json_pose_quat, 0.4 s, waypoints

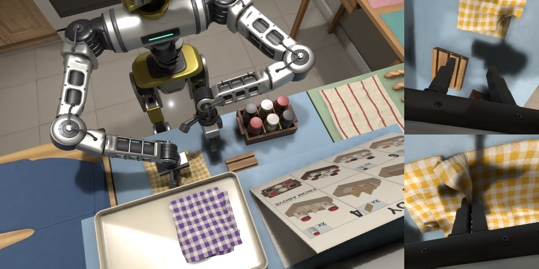R 414 -80 850, 0 0 -100, 5 -100 0, 4. L 382 73 962, 31 0 -95, -95 -1 -31, 51. Base. Camera 713 -22 1849, -38 7 -92, 28 96 -4
{"right": {"position": [0.414, -0.080, 0.850], "rotation": [0.002, -1.000, -0.027, 0.000], "gripper": 0.004}, "left": {"position": [0.382, 0.073, 0.962], "rotation": [0.109, -0.700, 0.696, -0.112], "gripper": 0.051}, "base": [0.000, 0.000, 0.000]}

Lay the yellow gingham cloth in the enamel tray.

{"right": {"position": [0.414, -0.080, 0.854], "gripper": 0.000}, "left": {"position": [0.382, 0.073, 0.961]}}
